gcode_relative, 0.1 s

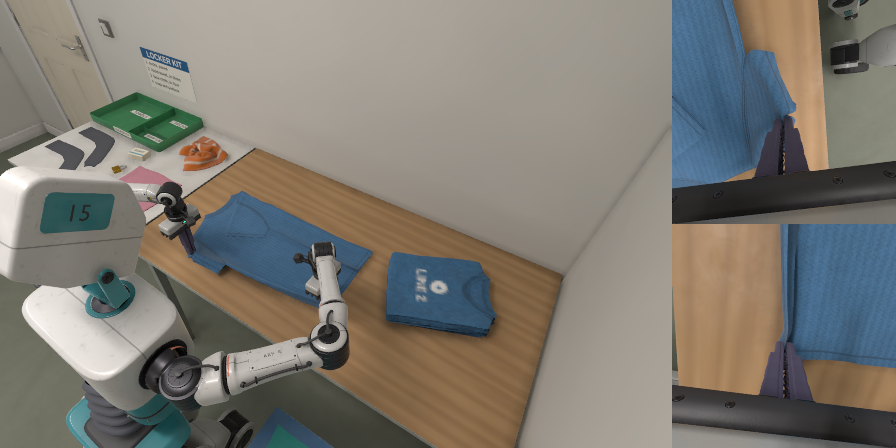R 521 -257 41, 0 0 -100, 100 3 0, 3. L 412 246 89, 0 0 -100, -100 -3 0, 3. Base. Camera -64 -680 1129, 60 39 -70, 56 -83 2

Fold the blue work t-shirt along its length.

T1 G91 G1 X2.7 Y-0.9 Z3.5 A0.0 B0.0 C0.0 S0.5
T2 G91 G1 X8.3 Y0.6 Z10.2 A0.0 B0.0 C0.0 S2.1
